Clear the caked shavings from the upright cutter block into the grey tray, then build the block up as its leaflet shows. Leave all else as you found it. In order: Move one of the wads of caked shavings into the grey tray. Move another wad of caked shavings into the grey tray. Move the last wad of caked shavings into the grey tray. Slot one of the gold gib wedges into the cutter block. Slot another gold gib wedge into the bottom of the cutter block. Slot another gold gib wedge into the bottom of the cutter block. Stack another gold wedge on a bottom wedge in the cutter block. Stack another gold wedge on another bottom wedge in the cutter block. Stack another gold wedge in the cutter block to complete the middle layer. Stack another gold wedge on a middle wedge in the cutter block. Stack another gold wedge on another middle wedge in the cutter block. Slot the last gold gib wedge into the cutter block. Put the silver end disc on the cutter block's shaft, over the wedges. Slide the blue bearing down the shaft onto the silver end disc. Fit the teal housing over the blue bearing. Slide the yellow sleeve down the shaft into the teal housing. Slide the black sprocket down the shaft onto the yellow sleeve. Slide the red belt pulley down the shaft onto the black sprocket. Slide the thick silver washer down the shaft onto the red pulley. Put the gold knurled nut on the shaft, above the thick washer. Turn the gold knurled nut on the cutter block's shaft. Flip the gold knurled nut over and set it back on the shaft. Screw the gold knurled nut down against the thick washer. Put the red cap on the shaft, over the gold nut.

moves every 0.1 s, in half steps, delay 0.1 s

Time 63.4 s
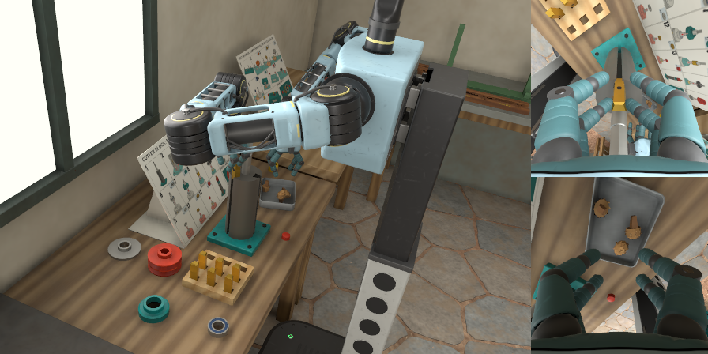C532 R537706591500600500597500523044t519470631i519530631m481530631r481470631e581606634 L494670533508599506440500580023t519520631i519480631m481485630r481514629e475611455

L502546499506500493500
L503534497
hold
L501506497
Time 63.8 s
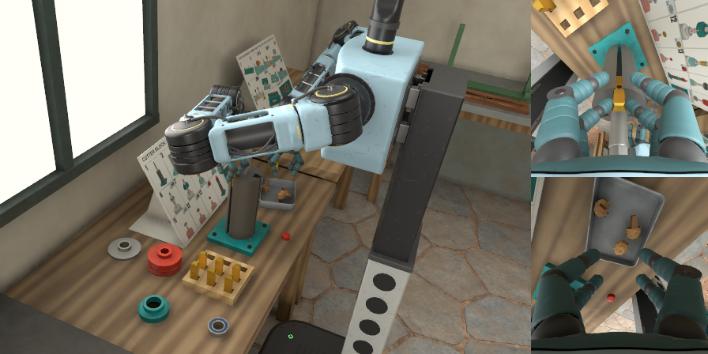C532 R537706591500600500597500523044t519470631i519530631m481530631r481470631e581606634 L494677534512599509440500580023t519520631i519480631m481485630r481514629e476615453

hold
hold
L502498499500500500500m500512495r500488495
Lm500504499r500496499
Lt500501500i500499500m500499500r500501500
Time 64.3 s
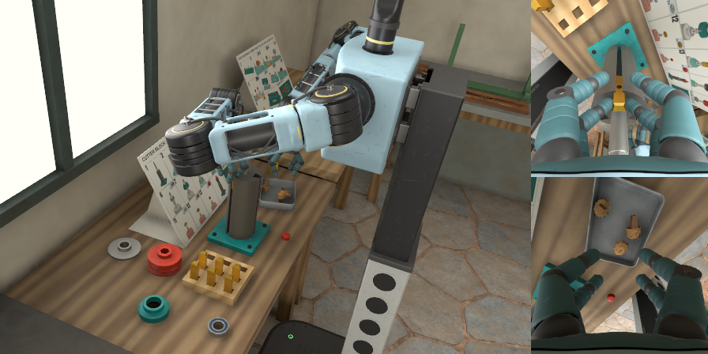C532 R537706591500600500597500523044t519470631i519530631m481530631r481470631e581606634 L494678534513599510440500580023t519520631i519480631m481485630r481514629e477615453

L501496497t500503500i500497500m500497500r500503500
L494478492
L489462485500504500500m500496500r500504500
L487462475500518500500m500496501r500504501
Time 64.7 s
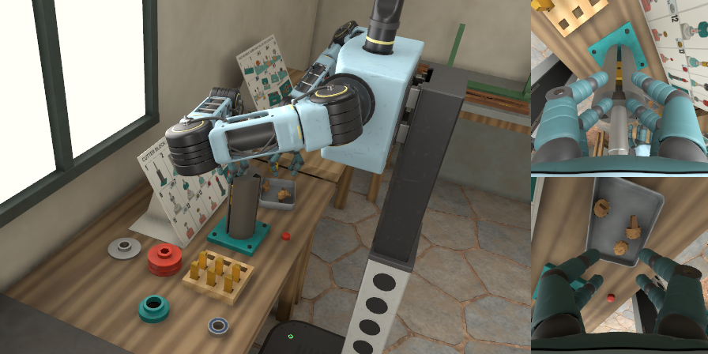C532 R537706591500600500597500523044t519470631i519530631m481530631r481470631e581606634 L494677534513599509440500580027t519522631i519478631m481483630r481516629e477615453

L492476465500534500500m500496501r500504501
L496496454499558498500r500504501
L502514443501580497500r500503501
L507526439501596497500
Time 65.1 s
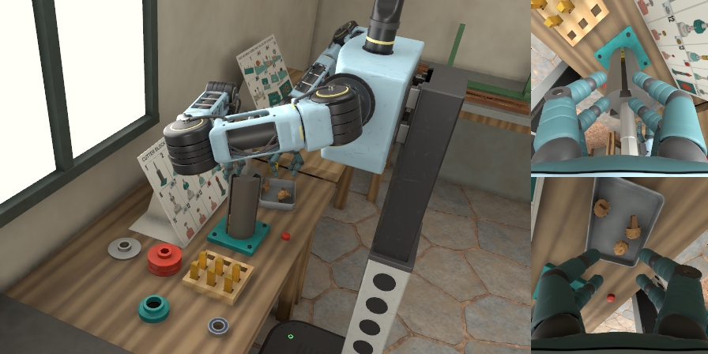C532 R537706591500600500597500523044t519470631i519530631m481530631r481470631e581606634 L492673529514599508453500588029t519522631i519477631m481479631r481520630e476612449

L513536438501606497500m500499500e503496477
L516544439499612498500
L520552439499614498500
L522558439499614498500
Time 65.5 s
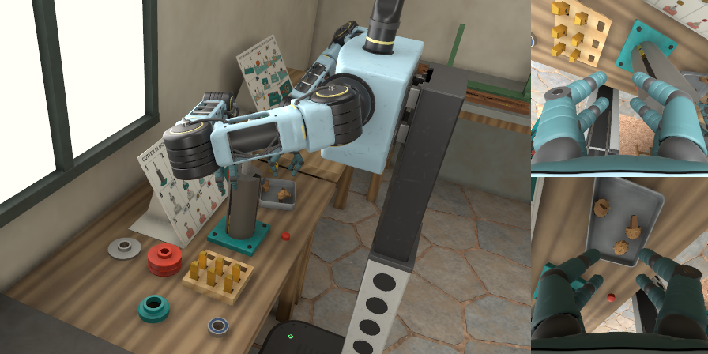C532 R537706591500600500597500523044t519470631i519530631m481530631r481470631e581606634 L494678519517599499506500600029t519522631i519477631m481478631r481522631e477612445

L523564436499614498500
L525568435499614498500
L527570436499614498500
L528572438499614498500
